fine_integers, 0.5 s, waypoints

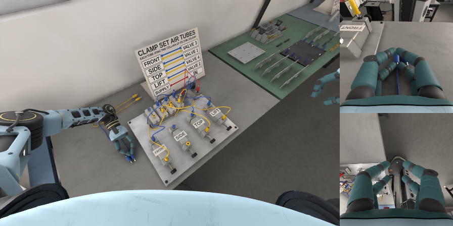R 443 -546 286, -8 12 -99, -83 -56 0, 25, tips 19 -20 131, 19 21 131, -19 20 131, -19 -21 131. L 297 195 28, -71 -56 -42, -62 79 0, 0, tips 19 6 132, 19 -7 132, -19 -8 132, -19 11 132. Base. Head 2 57. Camera 122 0 655, 54 2 -84, 3 -100 0
44330,-54581,28636,-27130,14308,1982,2495,1857,-2034,13116,1857,2080,13123,-1857,2042,13107,-1857,-2066,13110,29722,19491,2771,6610,-19214,4207,0,1857,610,13188,1857,-734,13176,-1857,-794,13183,-1857,1054,13211,0,0,0,268,10016

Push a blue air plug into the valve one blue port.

44433,-54563,28616,-27139,14314,1979,2463,1857,-2035,13113,1857,2084,13118,-1857,2044,13102,-1857,-2040,13105,29666,19423,4466,6704,-19227,4245,0,1857,24,13065,1857,-236,13100,-1857,-437,13091,-1857,360,13072,-40,-30,-2,319,10029
